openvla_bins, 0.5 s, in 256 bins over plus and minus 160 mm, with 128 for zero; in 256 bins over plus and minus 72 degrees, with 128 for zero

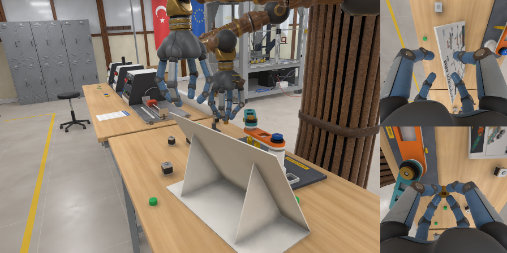R 144 -45 1031, 5 95 32, -92 -8 38, 24, tips 0 -21 178, 22 0 179, 0 23 178, -22 0 178. L -14 -84 742, 6 94 33, 37 -33 87, 70, tips 0 45 179, 45 0 179, 0 -45 178, -45 0 179. Base. Camera 491, -6 -94 -33

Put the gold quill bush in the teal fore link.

185 82 179 128 128 128 12 128 128 128 128 128 128 128 128 128 128 128 128 128 128 128 128 128 128 91 128 128 128 128 128 128 128 128 128 128 128 128 128 128 128
